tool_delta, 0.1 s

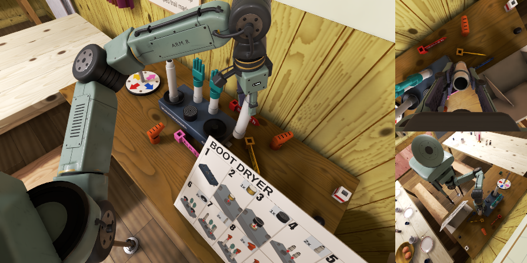R 151 382 355, 24 97 6, 21 0 -98, 32. Base. Camera 647, 1 82 57, 100 -2 0

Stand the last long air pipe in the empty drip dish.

R460460490500499500490 B500500500
